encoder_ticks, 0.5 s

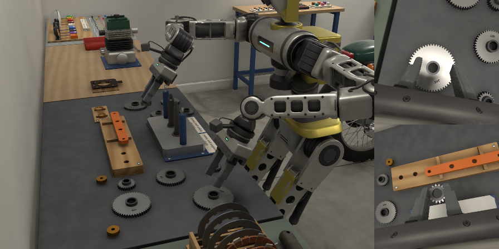R joints 91 13 -84 96 -123 89 80, 520 18 173, 58 2 -81, 3 -100 -1, 25. L joints 114 91 -126 126 -118 57 45, 411 373 70, 50 1 -87, 2 -100 0, 51. Torso joints 374. Base. Camera 710 1248 648, -23 -88 -42, -97 26 -1
3083,2194,1087,3138,643,3063,2960,25,3340,3085,620,3481,701,2702,2557,51,374,0,0,2048

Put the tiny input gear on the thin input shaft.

3101,2169,1113,3316,682,3194,3120,0,3340,3084,620,3481,701,2703,2558,51,374,0,0,2048
